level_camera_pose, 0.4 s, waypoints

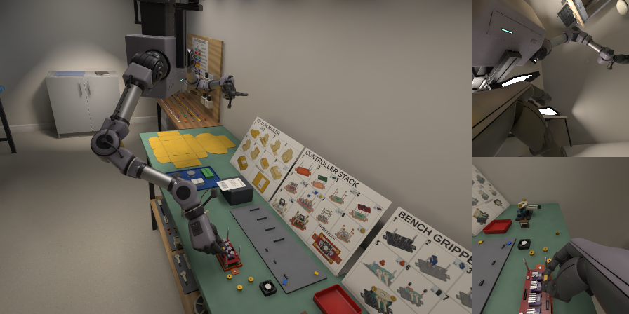R 2 666 670, 53 82 20, 12 16 -98, 0, tips 15 36 124, 21 57 125, 5 45 62, -12 43 55, -28 40 51. L 32 311 1387, 64 -18 -75, 74 39 54, 96, tips 15 12 123, 26 -105 124, 5 -106 125, -16 -106 122, -40 -102 103. Base. Camera 727, 3 44 90, 100 -7 0
R500666418553582520512516402000t500500500i500500500m500500500r500500500l500500500 L508578597564482425574539554096t500500500i500500500m500500500r500500500l500500500 B500500500

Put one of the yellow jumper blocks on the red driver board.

R500668418554582520512516402000t505520493i499482492r500499501l500499501
